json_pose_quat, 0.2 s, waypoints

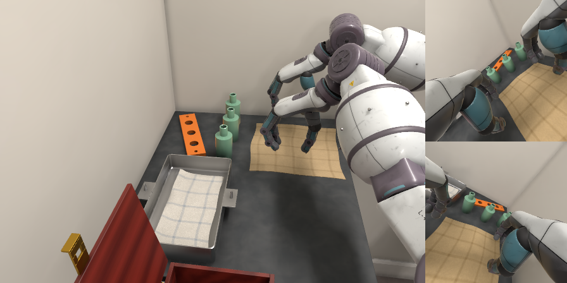R 664 -452 103, -1 1 -100, 100 -8 -1, 52, tips 21 22 153, 30 94 154, 6 94 154. L 641 -264 104, 0 1 -100, -100 8 1, 51, tips 21 -22 153, 30 -94 154, 6 -94 154. Base. Camera 590 493 622, 27 -78 -57, -95 -30 -3
{"right": {"position": [0.664, -0.452, 0.103], "rotation": [0.005, -0.735, -0.678, -0.001], "gripper": 0.052, "thumb": [0.021, 0.022, 0.153], "index": [0.030, 0.094, 0.154], "middle": [0.006, 0.094, 0.154]}, "left": {"position": [0.641, -0.264, 0.104], "rotation": [0.001, -0.680, 0.734, 0.004], "gripper": 0.051, "thumb": [0.021, -0.022, 0.153], "index": [0.030, -0.094, 0.154], "middle": [0.006, -0.094, 0.154]}, "base": [0.000, 0.000, 0.000]}

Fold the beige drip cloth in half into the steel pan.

{"right": {"position": [0.648, -0.491, 0.079], "rotation": [0.005, -0.749, -0.663, -0.001]}, "left": {"position": [0.628, -0.302, 0.081], "rotation": [-0.002, -0.666, 0.746, 0.001]}, "base": [0.000, -0.001, -0.001]}
